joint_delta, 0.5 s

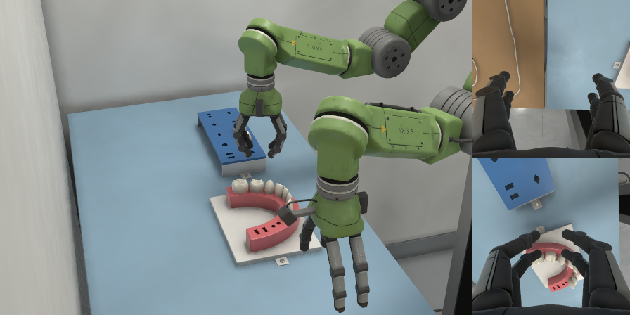R joints -14 -13 48 76 126 141 -29, 459 -100 934, 1 2 -100, -98 21 -1, 34, tips 18 -25 146, 18 25 147, -18 25 147, -18 -25 146. L joints 30 -18 69 61 60 -148 128, 425 398 988, 0 0 -100, 14 -99 0, 126, tips 18 74 147, 18 -74 147, -18 -74 147, -18 74 147. Torso joints 806. Base. Camera 666 1193 1677, -10 -86 -51, -99 13 -2

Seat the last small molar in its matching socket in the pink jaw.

R676470550452519464183501i500499500m500500500r500500500 L500500500500499500500500
